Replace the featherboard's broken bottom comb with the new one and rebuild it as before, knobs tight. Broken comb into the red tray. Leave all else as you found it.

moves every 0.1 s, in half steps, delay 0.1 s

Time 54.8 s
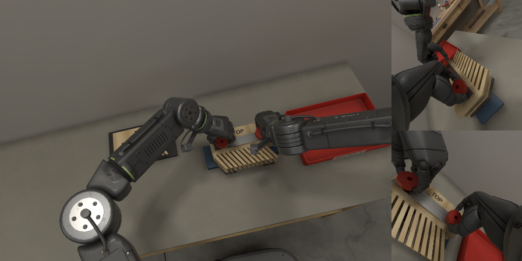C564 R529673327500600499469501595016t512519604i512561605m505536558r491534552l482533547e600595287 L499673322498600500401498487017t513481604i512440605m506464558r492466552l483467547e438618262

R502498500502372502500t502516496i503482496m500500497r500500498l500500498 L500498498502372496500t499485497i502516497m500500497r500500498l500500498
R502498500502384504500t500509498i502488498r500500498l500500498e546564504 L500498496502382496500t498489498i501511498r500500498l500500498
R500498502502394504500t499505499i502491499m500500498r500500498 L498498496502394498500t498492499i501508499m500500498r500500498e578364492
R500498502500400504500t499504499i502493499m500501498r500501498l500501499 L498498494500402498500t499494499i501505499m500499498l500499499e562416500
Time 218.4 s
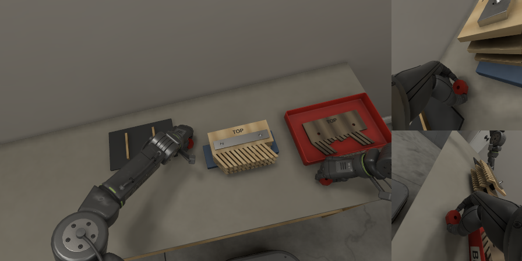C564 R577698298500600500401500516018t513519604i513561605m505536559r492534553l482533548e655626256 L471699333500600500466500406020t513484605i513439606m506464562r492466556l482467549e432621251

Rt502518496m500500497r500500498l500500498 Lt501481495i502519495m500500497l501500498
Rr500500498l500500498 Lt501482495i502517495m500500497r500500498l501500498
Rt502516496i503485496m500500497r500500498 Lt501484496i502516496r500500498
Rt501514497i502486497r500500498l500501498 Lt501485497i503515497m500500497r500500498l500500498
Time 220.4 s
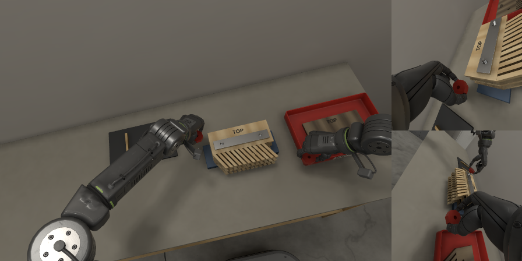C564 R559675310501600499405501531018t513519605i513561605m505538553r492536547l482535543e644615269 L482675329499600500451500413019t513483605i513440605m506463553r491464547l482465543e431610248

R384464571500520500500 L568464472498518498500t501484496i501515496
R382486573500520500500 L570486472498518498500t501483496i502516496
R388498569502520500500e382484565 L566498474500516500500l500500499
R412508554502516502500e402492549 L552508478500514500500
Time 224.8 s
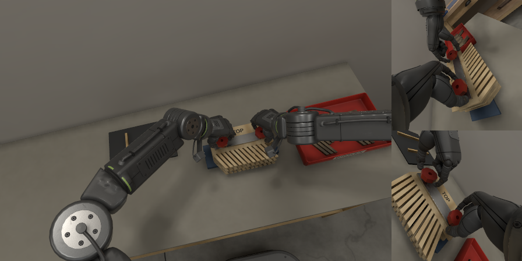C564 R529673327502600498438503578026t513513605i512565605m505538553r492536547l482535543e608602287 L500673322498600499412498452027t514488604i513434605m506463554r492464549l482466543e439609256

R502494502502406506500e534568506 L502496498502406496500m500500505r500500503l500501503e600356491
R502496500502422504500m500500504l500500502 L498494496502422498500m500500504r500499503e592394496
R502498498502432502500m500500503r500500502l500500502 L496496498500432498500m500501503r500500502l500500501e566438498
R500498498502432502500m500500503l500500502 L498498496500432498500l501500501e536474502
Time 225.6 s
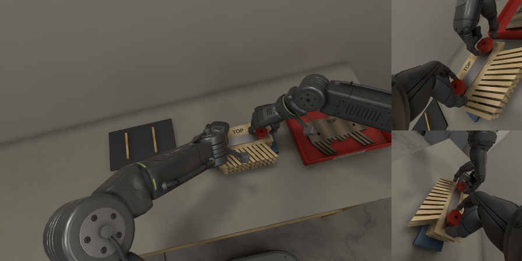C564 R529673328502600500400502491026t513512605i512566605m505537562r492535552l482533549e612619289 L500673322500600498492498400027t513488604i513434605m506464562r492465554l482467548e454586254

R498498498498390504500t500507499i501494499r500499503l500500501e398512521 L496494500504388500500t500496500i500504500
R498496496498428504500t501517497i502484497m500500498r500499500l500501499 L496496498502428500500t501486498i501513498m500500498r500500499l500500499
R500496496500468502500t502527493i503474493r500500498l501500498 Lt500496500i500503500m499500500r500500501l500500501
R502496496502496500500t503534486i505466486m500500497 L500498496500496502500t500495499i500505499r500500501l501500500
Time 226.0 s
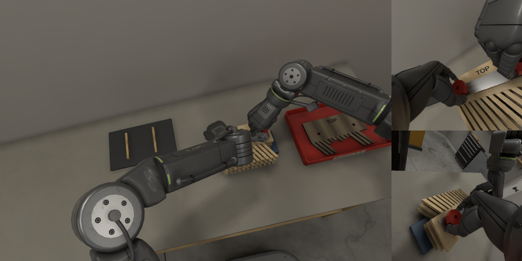C564 R529673328500600499421499439018t513518604i513561604m505537561r492534554l482533549e598623293 L499673323501600500547500412020t513484604i513440605m506464561r492466555l482467549e455595260

R502496498502542498500t503533487m500500497r500500498l501500498 L500498496500542502500t502484497i502515497m500500499r500500498l501500499
R500496500502586498500t503532488i505469488r500500498l500500498e570472486 L498500496500588500500t503473492i503526491m500500497
R500496500502622500500t503527491i504473491m500500497r500500498 L498500496500624500500t503472491i504527490l500500498
R502498498500640502500t502521494i503478494r500500498l500500498 L498500496500640500500t502473492i504526491m500500497r500500498l500500498
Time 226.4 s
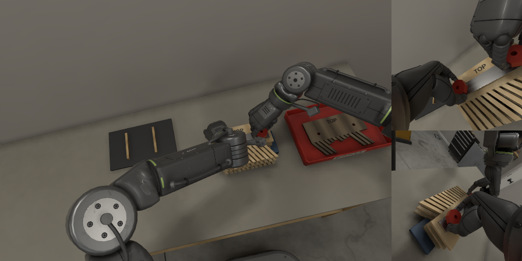C564 R529673329501600500409501458017t513519604i513560605m505537558r492534552l483533547e601622292 L500673323500600500525500403018t514482604i512440605m505464560r492466553l483467548e452596259

R502498498500640504500t501515496i502484496m500500497r500500498e558412470 L500500496500640498500t500478494i502522493m500500497r500500498e420548466
R502498498500634504500t500511498i502488498r500500498l500501498 L500500500502634498500t503481495i498521494r500500498l501500498
R502498498502624504500t499507499i500491499m500500498r500500498e480372472 L500500500502626496500t503485496i500518495m500500497r500500498e444590488
R502498496500616502500t499505499i500494499m500501498r500501499e466400478 L498498502504618496500t502490498i502513497r500500498l500499498
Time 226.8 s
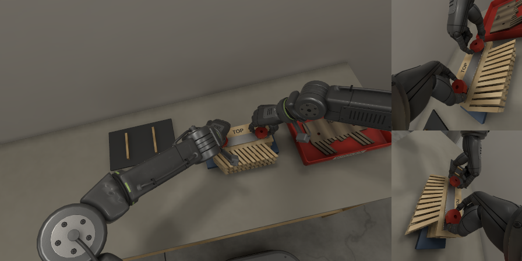C564 R529673329502600500405502531018t513518604i514561605m505537555r492534549l482533545e612609288 L500673322499600498454498411017t513481604i512439605m505464556r492466551l483467546e440601253

R502498496500612502500t499504499i499496499m500501500e472452492 L498500502502614496500t500494499i501509499m500500498r500500498l500500498
R502498496500618502500t500503499i500497499m500500502r499501501l500500501e476504508 L500500502502622496500t498496499i501507499m500499499l500499499
R502498498502630502500t501505499i500493499 L502500500500632498500t496497499i501506499r500499499
R500498500504640502500t502509499i501487498 L502500498500642496500i501506499m500500501
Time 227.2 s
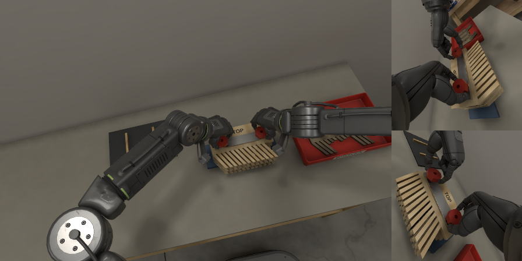C564 R529673328502600498440503580019t512519604i513563605m505537555r492535549l482534545e608598286 L499673323498600500410498456019t516482604i512439605m505463554r492466549l482466544e436615254

R498498500504644502500t502515497i502479495e402492515 L502500496498644496500t495495499i501508499m500500502r500499501l500500501e602536567
R498498500504616502500t502522494i503474492m500500499r500501499l500501499 L502500494498618496500t497490498i502513497m500500501r499499500e598502557
R500498498504576500500t501519495i502481495 L504498494498578496500t498488498i502515497l500499500e578478542
Rt501508499i501493499 L502498496t500495499i501506499m500500499r500500499l500500499
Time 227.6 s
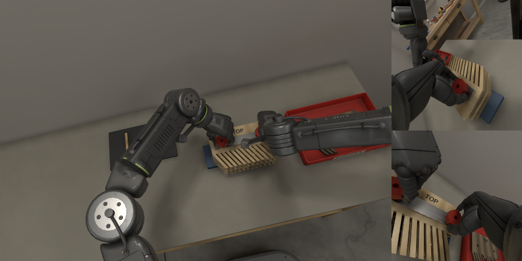C564 R529673328499600499506501600018t512518604i512560605m505537555r491535549l482534545e597598288 L499673323500600500403500525019t513482604i513439605m505463556r492465549l482466545e447623263

R500498496502508498500t501501500i501501500m500500501r500499501l500499501 L502498496500508500500t502501500i500499500
R500498498500464500500t501500500i501501500m500500501l500499501 L500498496500464500500t502501500i500498500
R498498496500418500500t501500500i500502500e560506494 L500498496500418502500t502502500i500497500e434470460
R498498496498382500500t501499500i500502500 L500498494500380500500t501502500i500497500
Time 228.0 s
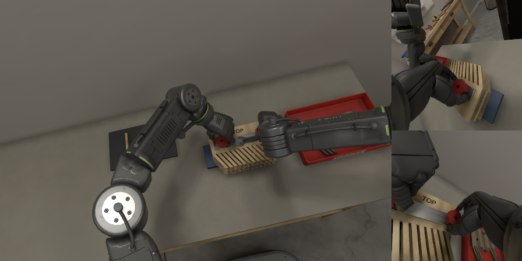C564 R529673328500600500507500600021t513516605i513562605m505537556r491534550l481534545e594597288 L499673323500600500403500526022t514484604i513437605m505463555r492465549l482466544e451620265

R500498494500362500500t500497500i500504500e588514488 L502498494500362500500t500503500i500497500e428426440
R502498494500360500500i500504500 L504496494502362498500
R504498498502366502500 L506496496502368496500e506372464
R502496500502380504500i500501500m500500503r500500502l501499502e554558502 L506496496502382496500m500500503r500500502l500500501
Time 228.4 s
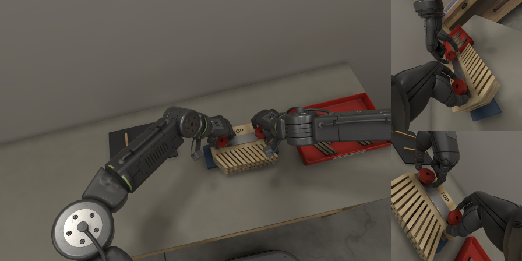C564 R529673327502600498441503581025t513514605i513566605m505537556r491534550l481534545e607599287 L499673322498600499410498456026t514487604i513434605m505463555r492465549l482466544e440610256

R502496502502400506500m500500505r500500503 L504496496502400496500t499501500m500500505l500500503
R502496502502416506500i500499500m500500505r500500503l501499502 L498496498502416498500m500500505r500501505l500501502e596384493
R502498500500428504500m500500504r500500503l501499502 L496496498502428498500m500500504l501502503e572428498
R500498498500430502500l500500501 L498498498500430498500t499500500m500500503r500501504l501501503e540470502
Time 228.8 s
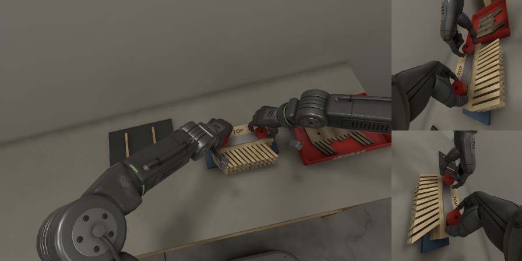C564 R529673328501600500408501538026t513513605i513566605m505537561r491534553l482533547e614607287 L500673322499600500445499416026t514487604i513434605m505463560r492466552l482467546e450588253

R500498498500412500500r500500502l500500502 L500498498500412498500e508508510
R500500498500388500500 L500498502502388500500e490542522
R500498500500368502500 L500496504504368500500l500500501e486572536
R498500498500362504500t500502500i500498500e392546529 L498494504506362500500t500498500i500502500e502580546
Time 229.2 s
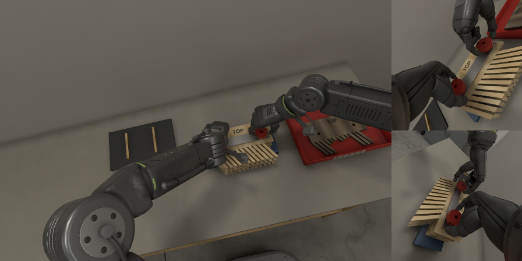C564 R529673328502600500400502491026t513513605i513566605m505537562r491534555l482532550e612617289 L500673322500600498490498401027t513487604i513434605m505463562r492466555l483467549e454585254

R498498498500390504500t500506499i500495499 L496494500504390500500t500493499i500507499
R498498496500428502500t500515497i501486497m500500498r500500498l500501499e424504514 L496496498502428500500t500498500i500501500
R500496496500466500500t502525493i503476493m500500497l501500498 Lt500499500i500501500
R500496496500496500500t503534487i505467487r500500498 L500498496500496500500t501486498i502513498m500500499r500500499l500499499
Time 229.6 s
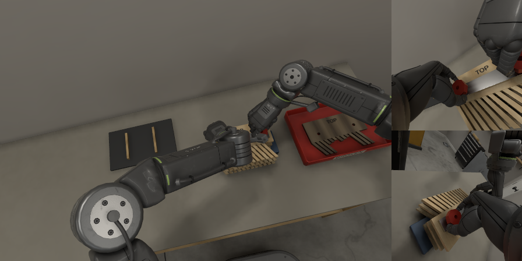C564 R529673328500600500421500439018t513518604i513562605m505537561r491534554l482533549e599623293 L500673323500600500545500410022t513485604i513437605m505463562r492466555l482468550e455595260

R500496498500542500500t503534486m500500497r500500498l501500498 L500498496500540500500t502472492i503528491m500500497r500500498l500500498
R500496500502588500500t503533487r500500498l501500498e574478486 L498498496500586500500t504464486i505535485r500500497
R500498500502622500500t502529490i504473491m500500497r500500498 L498500496500622500500t502468488i505530488m500500497l501500498
R500498498502638500500t501523493i504477493r500500498l500500498e584432472 L498500496500640500500t502471490i505528490m500500497r500500498l501499498e412538460
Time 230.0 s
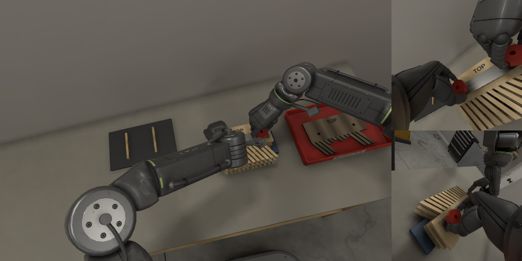C564 R529673329501600500409501459017t514519604i512561604m505537558r492534552l483533547e602621292 L500673323500600499524499403017t514481604i512440605m505463559r492466553l482468548e452596259

R500498498500638502500t500517496i503483496m500500497r500500498l500500498 L498500498502640500500t500477493i503523493r500500498
R500498498500632504500t499512497i502488498r500500498e514378470 L498500500502634498500t500483496i502519495m500500497r500500498l500500498e438564478
R502498498500624504500t499508498i502491499m500500498r500501498l500501498e478372470 L498498502504624496500t499489498i502514497r500500498l500500498e446592490
R502498496500614504500t499506499i501494500m500501498l500501499e462392476 L498498502502616496500t499492498i502511498m500500498r500500498
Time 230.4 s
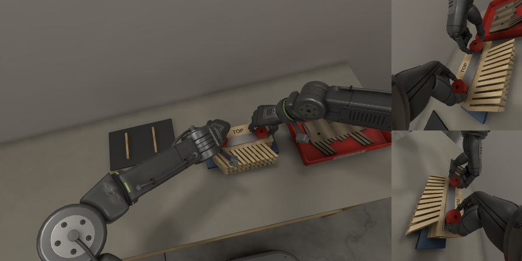C564 R529673329502600500405502531018t514518604i513561605m505537555r492534549l482533545e612609288 L500673322499600498453498412018t513481604i512439605m505463556r492467551l483467545e440601253

R502498496500608502500t499506499m500501499e470446490 L498500502502610496500t499495499i502507499m500500498r500499498
R502498498500614502500t500509498i500491498r500501499l500501500e478498506 L498500500502616496500t498496499i501505499m500499499l500499499
R502498500502628502500i500490498 L500500500500628496500t497495499i501507499m500500501r499498500l500499500
R500498500504640502500t502508499l500501499 L502500498500640496500t497490498i501511498m500500501e572564560
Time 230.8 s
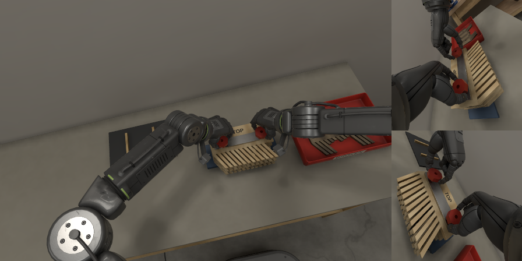C564 R529673328501600498439502579018t512519604i513563605m505538553r492535548l482534544e608597285 L499673323499600499411498455019t515482604i513438605m505463554r492466549l482466544e436616254

R498498500504646502500t501510498i501486497 L502500496500644496500t497485497i502517496r499499500e598536567
R498496500504616502500t501514497i502483496e408492510 L502498496500618496500t498482495i503521494m500499499r500499499l500499499e596510557
R500498498504574500500i501485497m500500499r500501499 L502498498500574496500t498483496m500499498r500499498
L504498498500536498500t499485496i502518495
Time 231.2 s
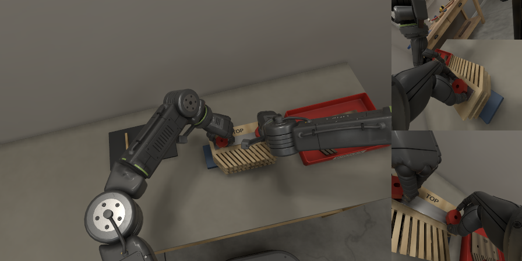C564 R529673328500600499505501600019t512518604i513561605m505538553r492536548l482535543e597597288 L499673323500600500403500523018t513481604i513438605m505462554r491464548l482465544e447623263

Rt502514497i501488497 Li501517496
Rt502512498i501490498 Lt500486496
Rt502509499i501492499 L502498498t500486497i501516497
Rt502508499i501493499m500500501 Lt500486497i502515497
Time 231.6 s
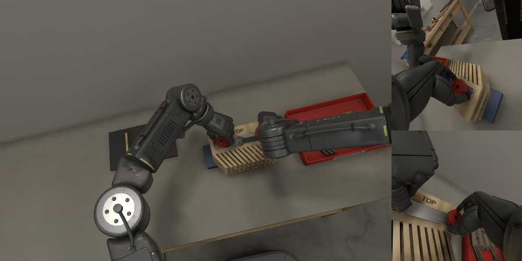C564 R529673328500600500514500599019t512518604i513561605m505538552r492536547l482535543e593596288 L499673323500600500405500532019t513482604i513439605m505462553r491464547l482465543e451623265

Rt502506499i501494499r500499501l500500501 Lt500487497i502514497
Rt501505499i500495499m500499502r500499502 Lt500489498i502512497
R502498500t501504499i500496499m500499503l501499502 Lt499491499i500510498
Rm500499503r500499503l501499502 Li500509498
Rt501508499i500493499
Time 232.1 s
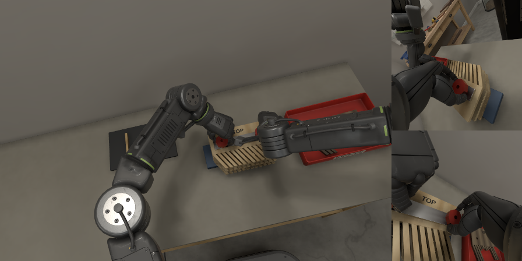C564 R529673328500600500514500599019t513517605i513562605m505537555r492535549l482534544e593596288 L500673323500600500405500532020t513483605i513439605m505462553r491464547l482465543e451622265

Rt502512498i501489498m500501500r499500500 Lt499492498i501508498
Rt502516497i501486497m500501498r499501498l500501499 Lt499493499i501507499
Rt502514497i502488497 Lm500501501r500500501
Rt501511498i501491498m500500498r500501498l500500498 Lt500491498i501510498l500501501
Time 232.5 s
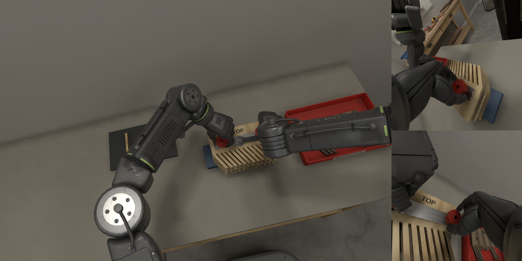C564 R529673328500600500514500599019t513518605i512561605m505538555r491535549l482534545e593596288 L499673323500600500405500532020t513483605i513439605m505462553r491464547l482465543e451622265

R502498498500502500500t501508499i501494499l500500499 Lt500489498i501512498
R502498498500504500500 L502500498500504500500t500490498i501511498r500500499l500500499e512492506
R502498498500506500500t501505499i500496499 L502500498500506500500t500494499i501507499r500500499l500500499e516486508
R502500498500504500500t500501500i500499500 L502498498500504500500t500499500i500501500e512486504
R502500498500486500500t500499500i500500499 L502498498500486500500t500501500i500499500r500500501l500500501e494486496
